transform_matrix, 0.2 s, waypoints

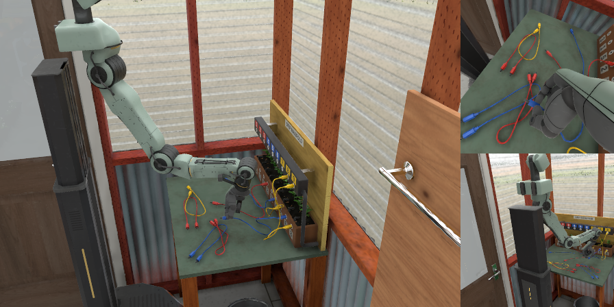R 490 -207 89, -30 -38 -88, 7 91 -41, 0, tips 22 42 129, 25 66 131, 8 53 80, -13 50 71. Base. Camera 235 -1622 1121, 17 88 -45, 98 -20 -2
matrix: -0.953 0.066 -0.296 0.490 0.180 0.909 -0.376 -0.207 0.245 -0.411 -0.878 0.089; gripper: 0.000; thumb: 0.022 0.042 0.129; index: 0.025 0.066 0.131; middle: 0.008 0.053 0.080; ring: -0.013 0.050 0.071
base: 0.000 0.000 0.000

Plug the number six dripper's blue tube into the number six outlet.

matrix: -0.878 0.249 -0.409 0.507 0.425 0.798 -0.427 -0.189 0.220 -0.549 -0.807 0.113; thumb: 0.025 0.059 0.120; index: 0.028 0.051 0.121
base: 0.000 0.000 -0.001
